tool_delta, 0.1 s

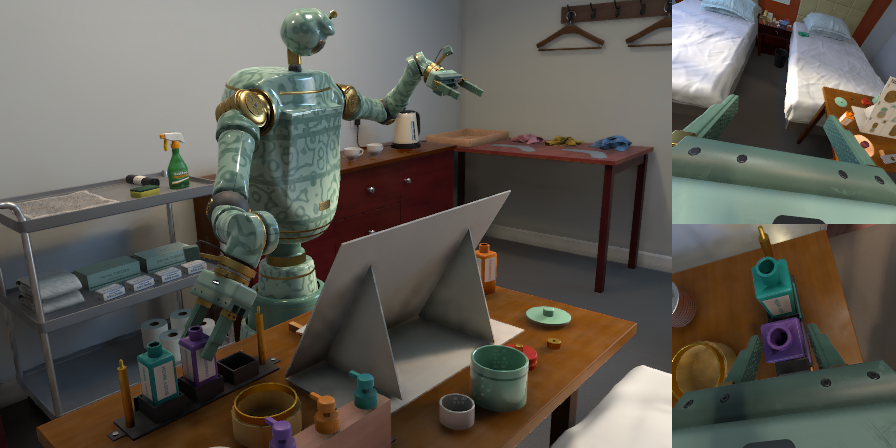R -247 444 878, -44 79 -43, -70 0 71, 58. L 393 104 1800, 62 40 -67, -73 0 -68, 110. Base. Camera 534, -1 27 96, 100 4 0

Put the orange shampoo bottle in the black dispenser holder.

R500500493500500500500 L500500500 B500500500
